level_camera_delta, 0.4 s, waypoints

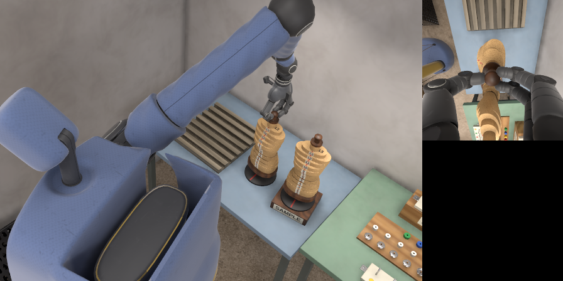R 341 1269 1340, 0 100 1, 76 0 65, 17, tips 0 -24 158, 15 16 160, -15 15 160. Base. Camera 1645, 5 73 68, 100 -7 0

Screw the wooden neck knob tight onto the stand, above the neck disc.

R502500498500493499504t500497500i500502500m500502500 B500500500
